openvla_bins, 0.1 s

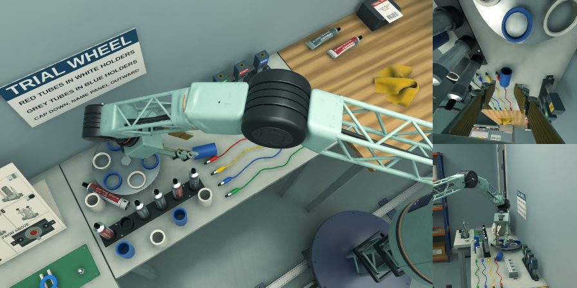R -94 4 1197, 59 16 79, -25 -90 37, 58. Base. Camera 2099, 4 -39 -92

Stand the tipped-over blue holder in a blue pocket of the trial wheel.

129 129 130 128 128 128 83 128 128 128
